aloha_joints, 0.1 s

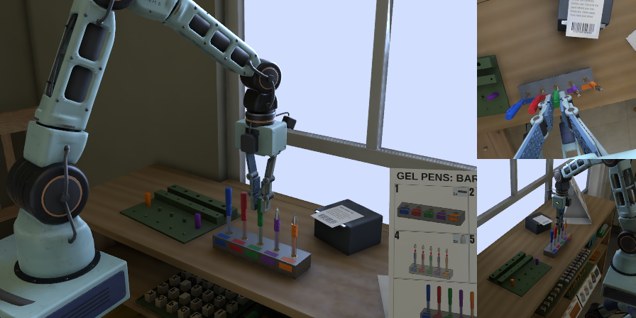R joints 13 18 -14 110 5 52 -26, 432 -183 142, 0 0 -100, -6 -100 0, 13. Torso joints 283. Camera -509 -759 644, 78 52 -34, 56 -83 -1
[0.219, 0.321, -0.243, 1.920, 0.095, 0.908, -0.453, 0.10, 0.283]

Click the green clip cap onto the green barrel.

[0.219, 0.319, -0.244, 1.918, 0.095, 0.911, -0.453, 0.17, 0.284]
